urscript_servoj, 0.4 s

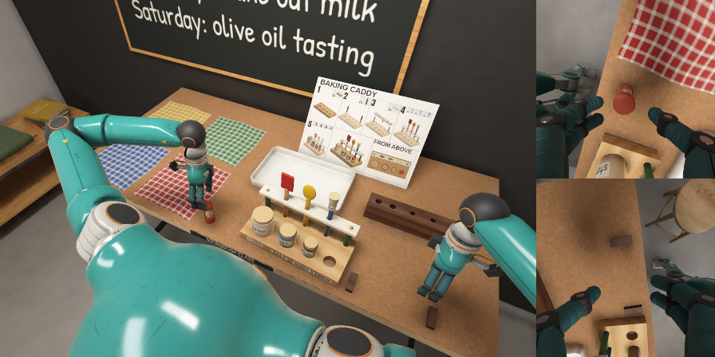R joints 79 102 -46 123 106 -90 -131, 390 -349 168, -1 0 -100, -100 7 1, 60, tips 0 -39 145, 12 38 146, -12 38 146. L joints 76 92 -48 134 -83 88 81, 363 281 113, 0 0 -100, 95 32 0, 54, tips 0 36 145, 12 -35 147, -12 -35 147. Torso joints 420. Base. Camera -83 -200 828, 61 35 -71, 50 -86 0
servoj([1.3729, 1.7750, -0.8064, 2.1402, 1.8481, -1.5765, -2.2892]) # right
rq_move(133) # right
set_thumb([0.000, -0.039, 0.145]) # right
set_index([0.012, 0.038, 0.146]) # right
set_middle([-0.012, 0.038, 0.146]) # right
servoj([1.3290, 1.6055, -0.8346, 2.3361, -1.4458, 1.5337, 1.4177]) # left
rq_move(146) # left
set_thumb([0.000, 0.036, 0.145]) # left
set_index([0.012, -0.035, 0.147]) # left
set_middle([-0.012, -0.035, 0.147]) # left
set_torso([0.420])
set_base([0.000, 0.000, 0.0000])

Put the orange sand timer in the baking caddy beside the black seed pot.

servoj([1.3740, 1.7742, -0.8065, 2.1414, 1.8473, -1.5773, -2.2855]) # right
rq_move(132) # right
set_thumb([0.000, -0.040, 0.145]) # right
servoj([1.3137, 1.5978, -0.8426, 2.3385, -1.4677, 1.5224, 1.4217]) # left
rq_move(158) # left
set_thumb([0.000, 0.033, 0.145]) # left
set_index([0.012, -0.032, 0.147]) # left
set_middle([-0.012, -0.032, 0.147]) # left
set_base([0.000, 0.000, 0.0001])
